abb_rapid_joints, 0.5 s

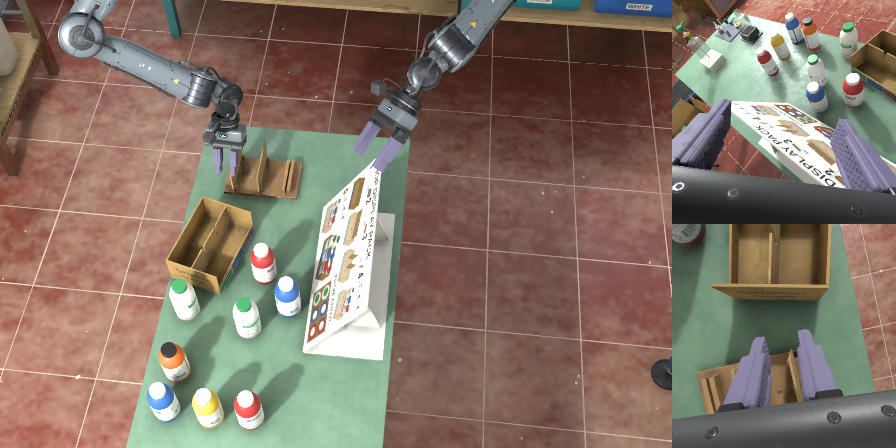R joints 45 39 -108 106 -25 -65 -43, 322 -163 142, 40 -8 -91, -20 -98 0, 28. L joints 36 69 -60 119 -21 -13 -147, 511 189 423, 60 -58 -55, -80 -37 -48, 94. Torso joints 723. Base. Camera 1597 109 1857, -54 0 -84, 3 100 -2
T_ROB_R: MoveAbsJ [44.6,39.2,-107.9,105.7,-25.1,-65.3,-43.1], vmax, fine, tool0;
T_ROB_R: g_MoveTo 27.8;
T_ROB_L: MoveAbsJ [36.3,68.8,-59.6,119.0,-21.0,-12.8,-147.1], vmax, fine, tool0;
T_ROB_L: g_MoveTo 94.0;
Set_torso [722.6];
Set_base [0.0,0.0,0.0];

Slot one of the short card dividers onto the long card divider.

T_ROB_R: MoveAbsJ [42.9,39.0,-117.2,115.4,-19.5,-73.2,-42.6], vmax, fine, tool0;
T_ROB_L: MoveAbsJ [36.3,68.7,-59.6,119.0,-21.0,-12.8,-147.1], vmax, fine, tool0;
Set_base [0.1,0.0,0.0];
